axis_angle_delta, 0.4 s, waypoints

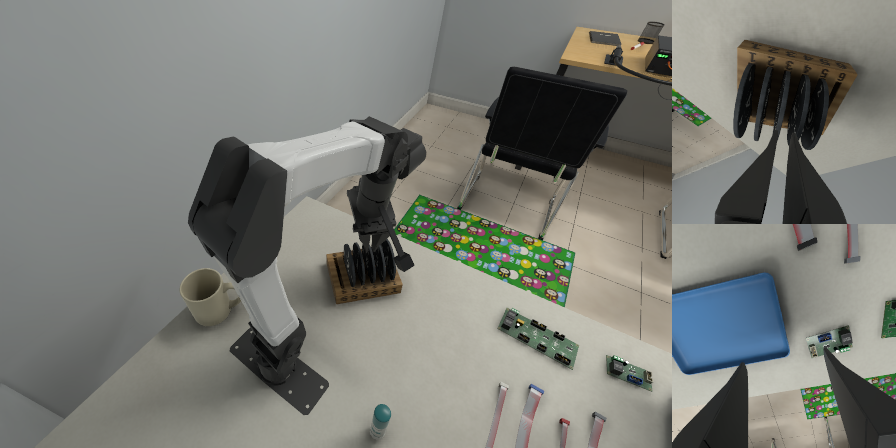R 398 -297 114, -3 0 -100, -6 100 0, 75. L 318 269 123, 18 21 -96, -75 66 0, 13. Camera -95 49 648, 57 42 -70, 60 -80 0

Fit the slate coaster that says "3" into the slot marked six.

left position: 1.8 -1.6 -0.3; rotation: 0.63 0.63 -0.45 0.2
